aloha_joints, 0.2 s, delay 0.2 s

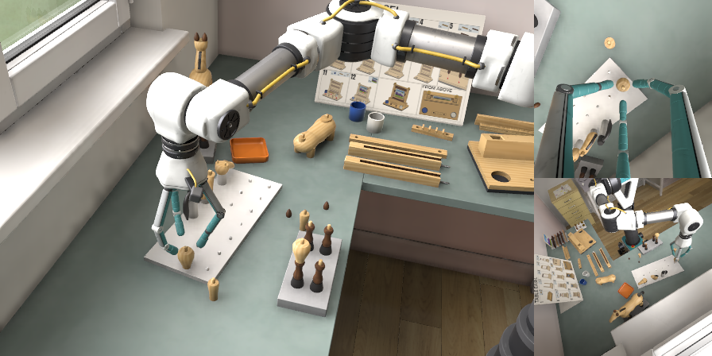R joints 101 14 -98 83 93 -83 60, 670 26 817, 1 0 -100, 99 14 1, 42, tips 0 -27 199, 24 14 199, -24 14 199. Torso joints 247. Base. Camera 366 727 1535, 17 -78 -60, -97 -25 5
[1.759, 0.245, -1.709, 1.443, 1.628, -1.450, 1.055, 0.24, 0.000, -0.027, 0.199, 0.024, 0.014, 0.199, -0.024, 0.014, 0.199, 0.247, 0.000, 0.000, 0.000]

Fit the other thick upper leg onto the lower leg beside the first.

[1.725, 0.236, -1.744, 1.428, 1.608, -1.405, 1.051, 0.24, 0.000, -0.027, 0.199, 0.024, 0.014, 0.199, -0.023, 0.014, 0.199, 0.247, 0.000, 0.000, 0.000]
